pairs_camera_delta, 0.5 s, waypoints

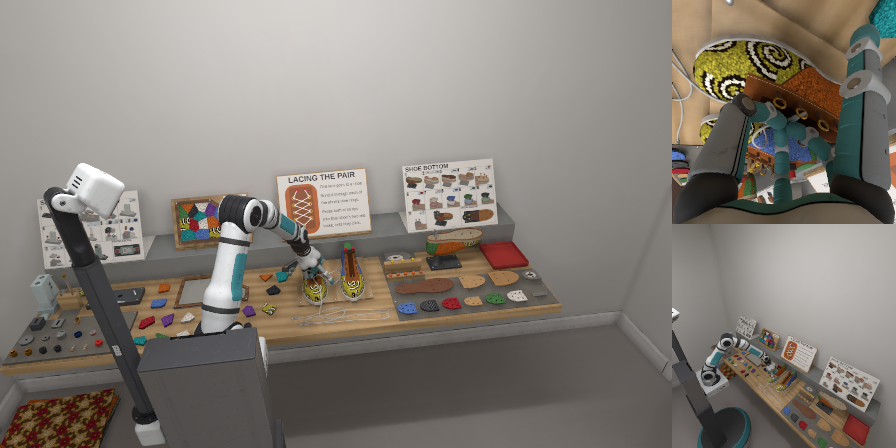R -89 197 1788, 23 62 75, 33 -77 54, 1, tips 0 -9 132, 100 -32 140, 6 7 133, -6 3 133, -89 -29 145. Base. Camera 1203, -5 -85 -53

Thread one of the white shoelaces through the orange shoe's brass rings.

position x=-1 y=-1 z=+4 rotation rx=+4.2 ry=-5.2 rz=-2.7 grip=-1 thumb thumb_x=+0 thumb_y=+4 thumb_z=-3 index index_x=+1 index_y=+0 index_z=+0 middle middle_x=-3 middle_y=-3 middle_z=-3 ring ring_x=+5 ring_y=-2 ring_z=-3 little little_x=+0 little_y=+0 little_z=+0 | base forward=+0 left=+0 turn_left=+0.0
